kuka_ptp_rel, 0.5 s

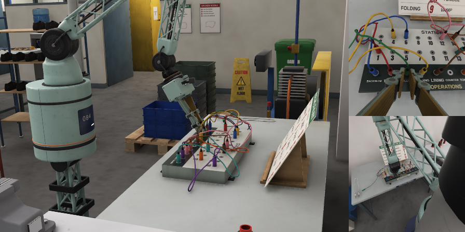R joints -15 51 143 17 -43 7, 651 95 82, 51 -8 -86, -14 -99 0, 13. Torso joints 235. Base. Camera 1190 -1620 633, -35 90 -26, 94 35 -4

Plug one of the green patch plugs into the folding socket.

PTP_REL {A1 -0.20, A2 -0.13, A3 -0.05, A4 0.53, A5 0.30, A6 -0.23}
GRIP(28.5)
